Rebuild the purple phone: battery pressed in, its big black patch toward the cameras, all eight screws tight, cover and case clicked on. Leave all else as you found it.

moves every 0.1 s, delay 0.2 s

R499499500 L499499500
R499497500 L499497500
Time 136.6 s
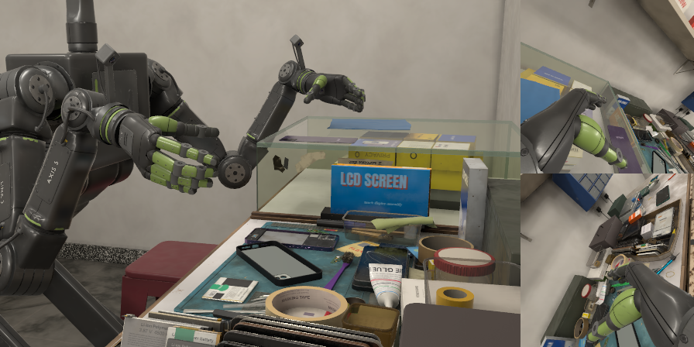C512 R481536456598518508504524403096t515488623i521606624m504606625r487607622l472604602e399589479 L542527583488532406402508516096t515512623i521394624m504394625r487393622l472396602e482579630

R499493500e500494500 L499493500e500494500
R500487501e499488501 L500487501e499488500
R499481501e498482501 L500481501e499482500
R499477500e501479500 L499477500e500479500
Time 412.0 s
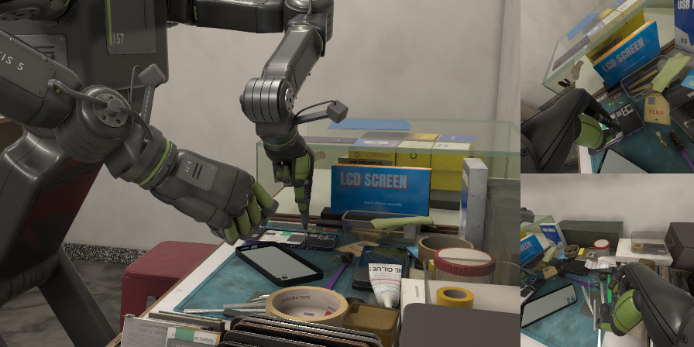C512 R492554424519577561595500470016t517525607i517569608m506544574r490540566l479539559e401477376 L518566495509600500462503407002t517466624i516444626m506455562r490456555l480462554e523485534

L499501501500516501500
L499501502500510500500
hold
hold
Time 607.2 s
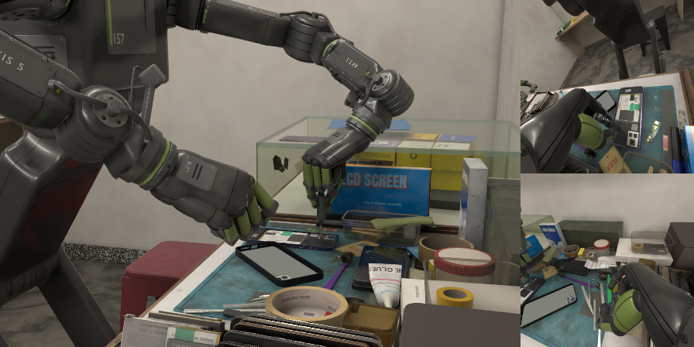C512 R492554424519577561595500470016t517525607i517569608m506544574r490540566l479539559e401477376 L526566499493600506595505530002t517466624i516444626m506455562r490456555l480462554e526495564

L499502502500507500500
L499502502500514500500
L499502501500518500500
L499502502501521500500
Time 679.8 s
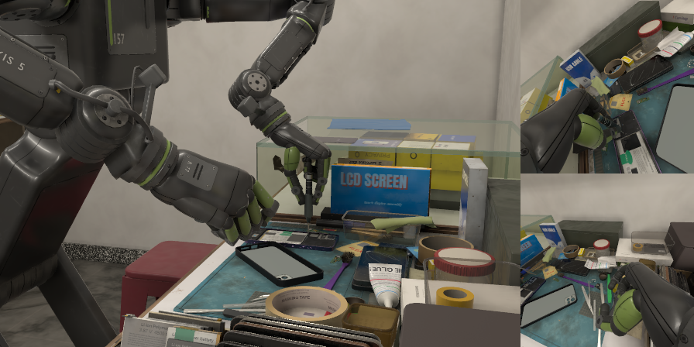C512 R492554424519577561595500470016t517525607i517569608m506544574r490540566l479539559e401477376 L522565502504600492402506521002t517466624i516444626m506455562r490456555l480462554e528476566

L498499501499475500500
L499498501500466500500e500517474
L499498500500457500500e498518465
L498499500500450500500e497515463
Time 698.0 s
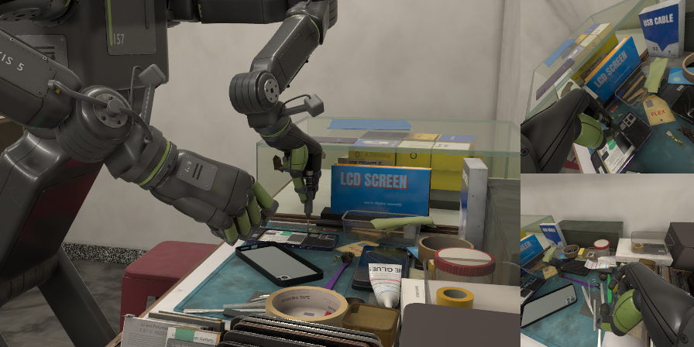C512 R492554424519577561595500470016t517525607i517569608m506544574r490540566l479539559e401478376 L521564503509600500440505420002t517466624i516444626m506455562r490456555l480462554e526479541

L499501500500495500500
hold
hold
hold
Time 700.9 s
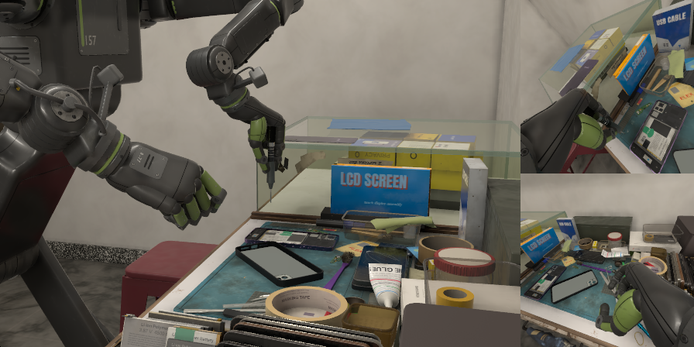C512 R475554441519577561595500470016t517525607i517569608m506544574r490540566l479539559e383478394 L504554520510600498427506432002t517466624i516444626m506455562r490456555l480462554e510471561

hold
R505500505t500499500i500501500 L501499494495503500500
R511499510 L501499486488506500500
R520501518 L504501474479510500500
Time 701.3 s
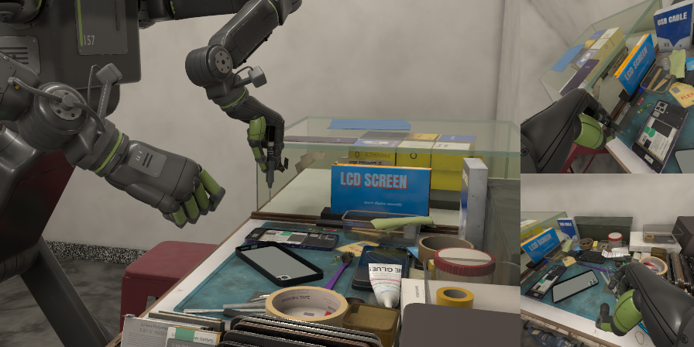C512 R475555441519577561595500470016t517525607i517569608m506544574r490540566l479539559e385478393 L504554519509600498427505432002t517466624i516444626m506455562r490456555l480462554e510471562

R531501524 L506502463472514499500
R538503530500499500500 L507502456468516499500
R541502531 L508503453466517500500
R538502529 L508505453466517500500
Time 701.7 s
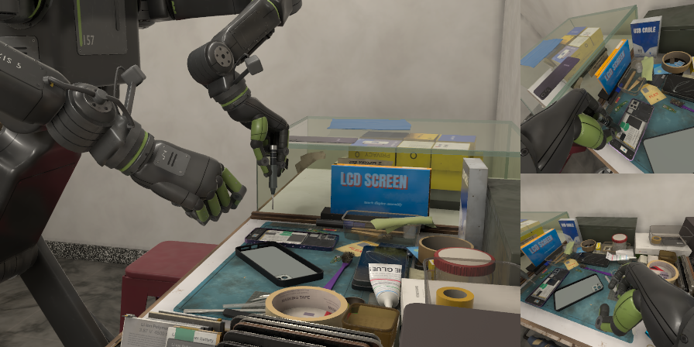C512 R486555449519576562595500470017t517524607i517570608m506544574r490540566l479539559e401482392 L506554505507593464416486447002t517466624i516444626m506455562r490456555l480462554e511473569

R533501526500500499500 L506506455468516499500
R523500519 L502508464477512499500
R514500512 L498509475486507500500e495535506
R507500506 L498506486493503500500e491543512
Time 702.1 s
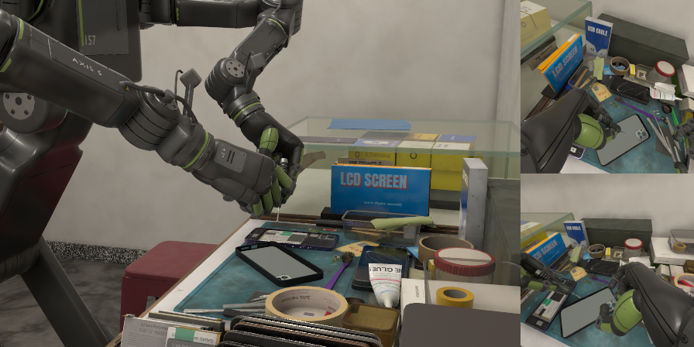C512 R501557460518576562596500471017t517524607i517570608m506544574r490540566l479539559e415486395 L509556485495570429408469476002t517466624i516444626m506455562r490456555l480462554e511483576

R502499503 Le493530512
L501500502
hold
hold
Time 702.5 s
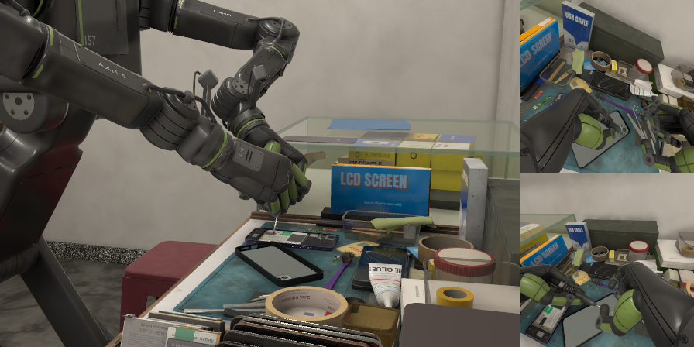C512 R505557463519576562596500471017t517524607i517570608m506544574r490540566l479539559e420488396 L508559478490561421407466486002t517466624i516444626m506455562r490456555l480462554e508497580

R501501505499500500500
R503503511498500500500
R505506518497500500500
R506509523497499500500
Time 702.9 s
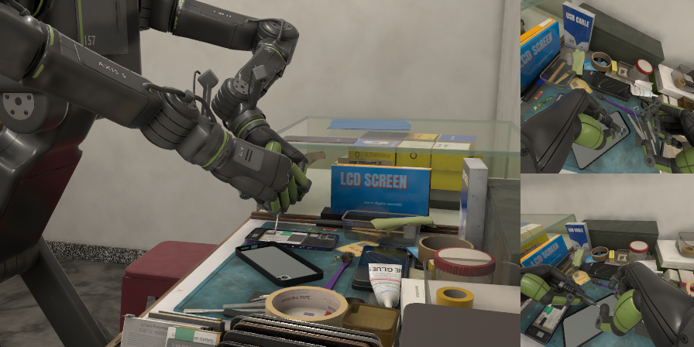C512 R505557464519576562596500471017t517524607i517570608m506544574r490540566l479539559e420488396 L508559478490561421407466486002t517466624i516444626m506455562r490456555l480462554e508497580

R505511521497499500500
R504510517e516509509
R502507511
R501505506
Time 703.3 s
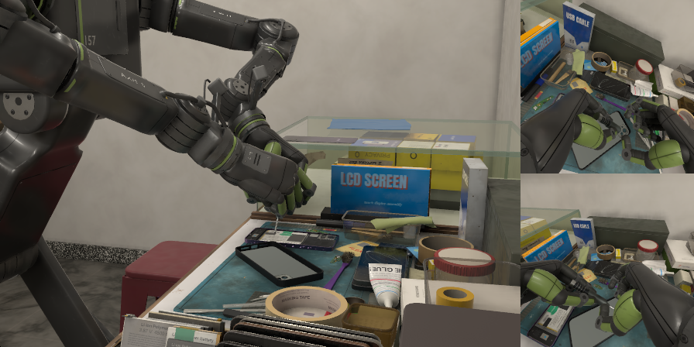C512 R508562472518579558596499472017t517524607i517570608m506544574r490540566l479539559e429494400 L508559478490561421407466486002t517466624i516444626m506455562r490456555l480462554e508497580

hold
hold
hold
R499499502
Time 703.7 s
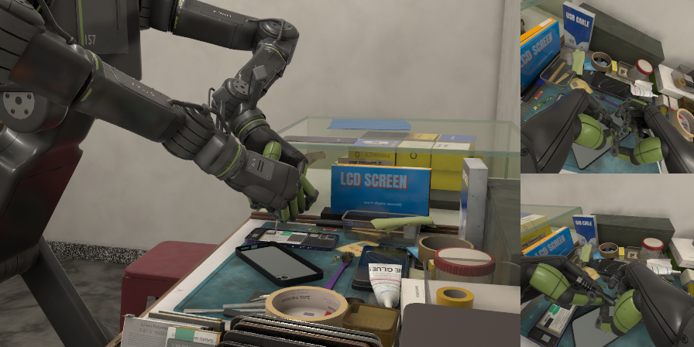C512 R509564474518579558596499472017t517524607i517570608m506544574r490540566l479539559e430495401 L508559478490561421407466486002t517466624i516444626m506455562r490456555l480462554e508497580

R499500502
R500501503
R500501503
hold
R499500501
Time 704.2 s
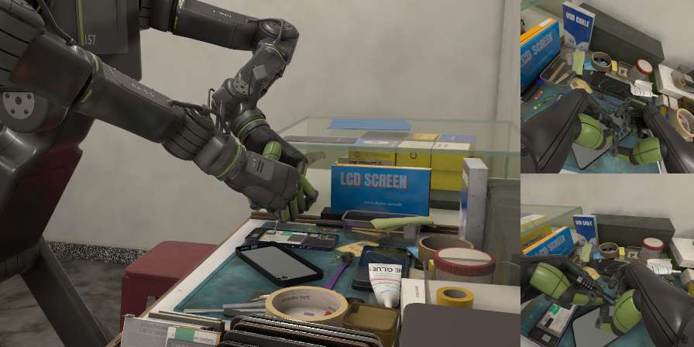C512 R509565475518579558596499472018t517524606i517570608m506544574r490540566l479539559e430496402 L508559478490561421407466486002t517466624i516444626m506455562r490456555l480462554e508497580

hold
hold
Rt500505500i500495500
hold
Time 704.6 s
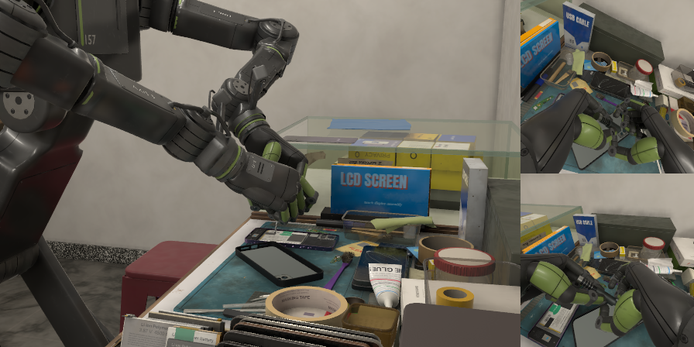C512 R509565475518579558596499472017t517524606i517570608m506544574r490540566l479539559e430496402 L508559478490561421407466486002t517466624i516444626m506455562r490456555l480462554e508497580

Ri500495500
Ri501495500
Rt500497500i501495500
Ri500495500
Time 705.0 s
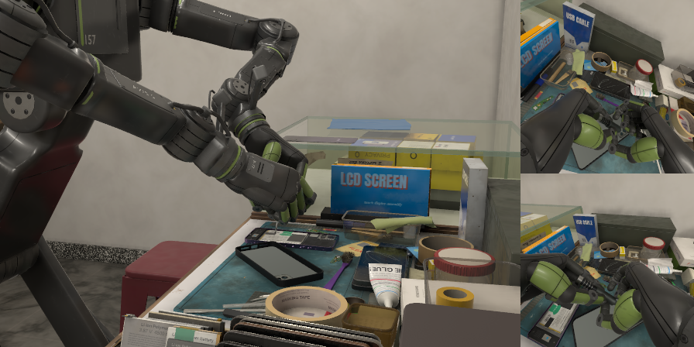C512 R509565475518579558596499472010t517528607i518564608m506544574r490540566l479539559e430496402 L508559478490561421407466486002t517466624i516444626m506455562r490456555l480462554e508497580

Ri500495500
Ri500495500
Ri500495500
Ri500495500
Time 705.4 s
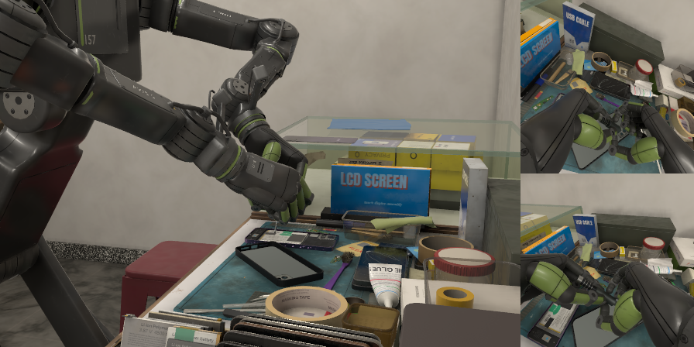C512 R509565475518579558596499472011t517525607i518558608m506544574r490540566l479539559e430496402 L508559478490561421407466486002t517466624i516444626m506455562r490456555l480462554e508497580

Ri500497500
Rt501506498i501496497m500500499r500500499l500500499
Rt501514495i502490492m500500497r500500497l500500498
Rt502520491i504484487l501500497
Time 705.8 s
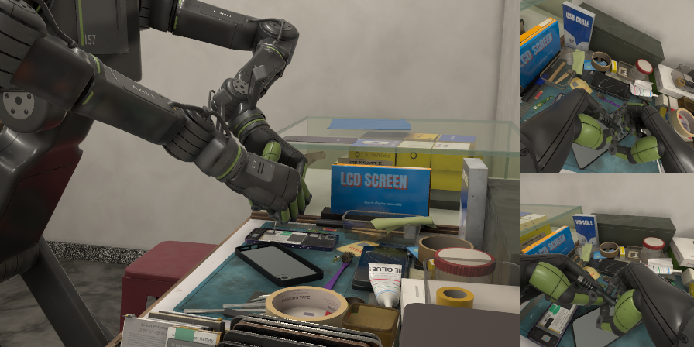C512 R509565475518579558596499472008t517526606i519554608m506544574r490540566l479539559e430496402 L508559478490561421407466486002t517466624i516444626m506455562r490456555l480462554e508497580

Rt502518491i503482487m500500497r500500497
Rt502519490i502480486m500500497r500500497l501501497
Ri504480487m500500497r500500497
Rm500500497r500500497l500500498
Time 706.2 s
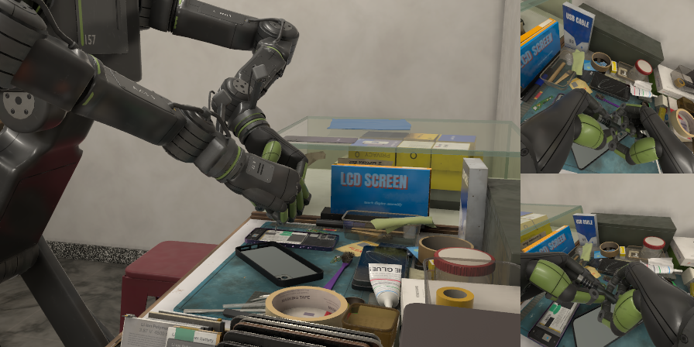C512 R509565475518579558596499472000t517533605i519553606m506544570r491540563l479539556e430496402 L508558478490560421407466486002t518466624i516444626m506455562r490456555l480462554e508497580

Rm500500497r500500497l500500498
hold
Rm500500497r499501498l500501498
Ll500501500
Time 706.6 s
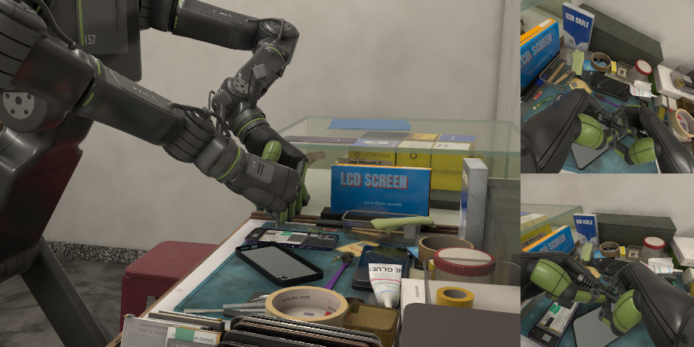C512 R509565475518579558596499472000t518535605i519551607m507544566r491540559l479540553e430496402 L508558477490560421407466486002t518466624i516444626m506455562r490456555l480462554e508497580

hold
Rm500501499r500501499l500501499
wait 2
Rt501508496i502490493
Rt500499500i500499500m500499500
Rt500498500i500502500l500499500
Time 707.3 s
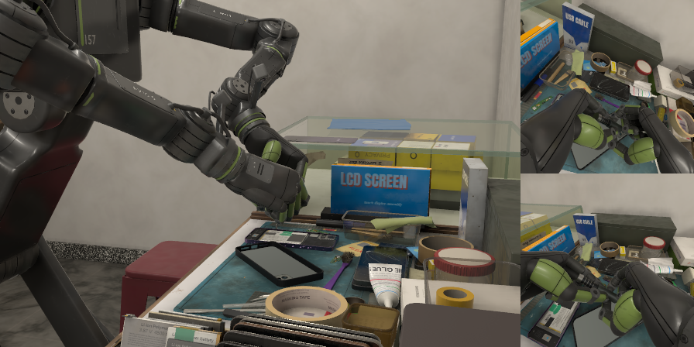C512 R509566475518579558596499472000t518536605i519551607m507545563r490541557l478542551e430496402 L508558477490560421407466486002t519466624i516444626m506455562r490456555l479463555e508497580

Rt500496500i499503499
Rt499490499i498513499m500500503r500499502l500499502
Rt499487499i498518498m500500506r500498503l501498503
Rt499487499i498515499m500500506r500499506l501499505
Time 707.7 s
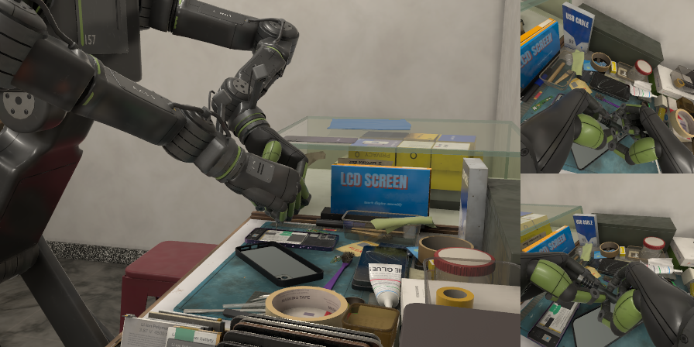C512 R509565475518579558596499472004t518531607i519555608m507544563r490541557l478541551e430496402 L508558478490560421407466486002t518466624i516444626m506455562r490456555l479463555e508497580

Rt500494500i500505500m500500506r500500504 Lt501481493
Rt500503501i500499501m500500505r500500503l500500502
Rt501507501r500500502l500500502
Rt500506500m499500502r500500502
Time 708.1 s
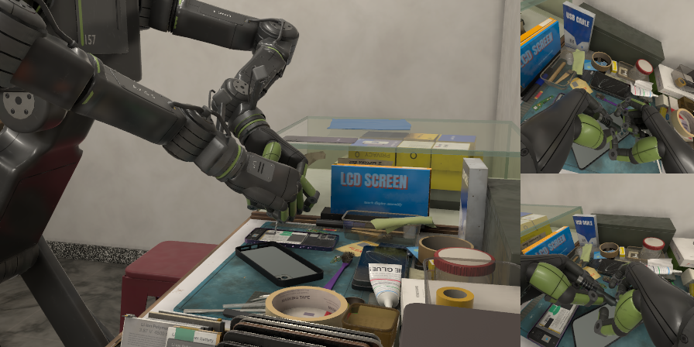C512 R509565475518579558596499472024t517518606i517571607m507544571r490540563l479539556e430496402 L508559478490561421407466486002t517466624i516444626m506455562r490456555l479463555e508497580

Ri500499500r500500502l500500502
R499498501m500500501r500500502
R498497501l500500501
R496497500
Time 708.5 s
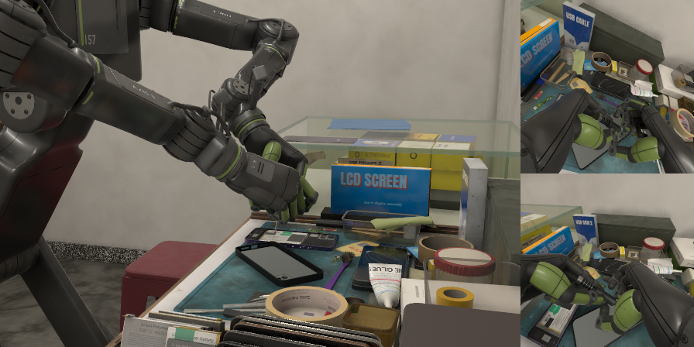C512 R509565475518579558596499472016t517525606i517569608m506544574r490540565l478539558e430496402 L508559478490561421407466486002t517466624i516444626m506455562r490456555l479463555e508497580

R496497500
R497497500
hold
hold
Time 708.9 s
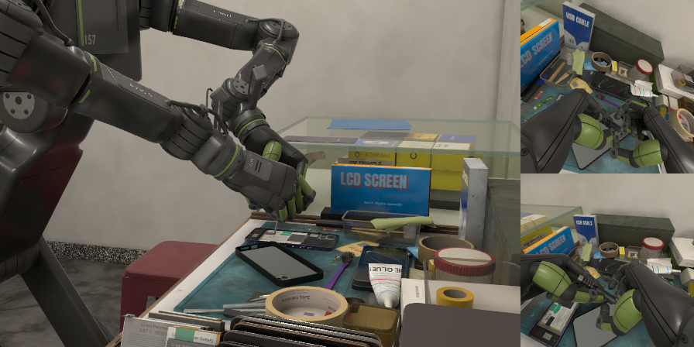C512 R508564475518579558596499472016t517525606i517569608m506544574r490540566l478539559e429495401 L508559478490561421407466486002t517466624i516444626m506455562r490456555l479463555e508497580

R499499501
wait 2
Rt501505500i501495500
hold
Ri501495500
Ri500495500
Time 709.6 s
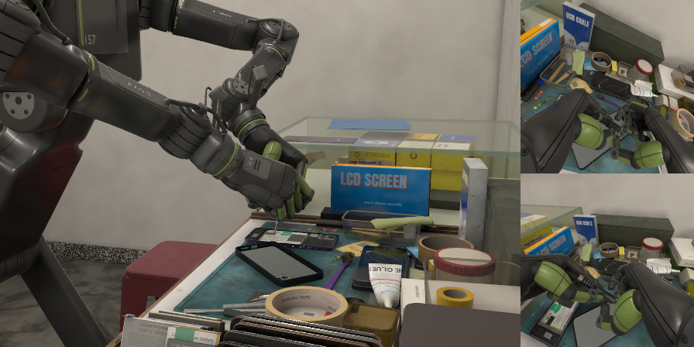C512 R507564475518579558596499472012t517528606i518566608m506544574r490540566l478539559e429495401 L508559478490561421407466486002t517466624i516444626m506455562r490456555l479463555e508497580

Rt500501500i500495500
Rt500502500i500495500
Rt500504500i501495500
Rt500504500i500500499
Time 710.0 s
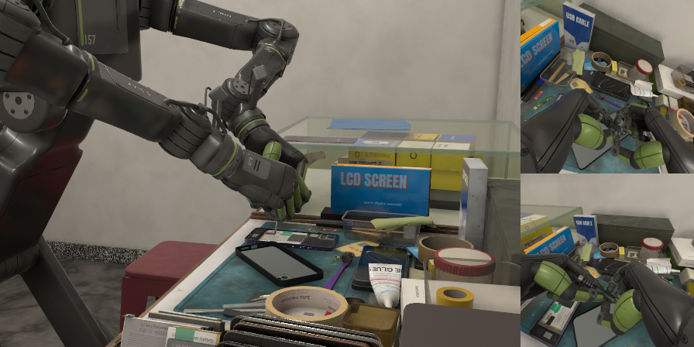C512 R507564474518579558596499472006t517530606i518560608m506544574r490540566l478539559e429495401 L508559478490561421407466486002t517466624i516444626m506455562r490456555l479463555e508497580

Rt500505500i500501500
hold
Rt501502498i501495498
Rt501502497i501494497m500500498r500501498l501500499
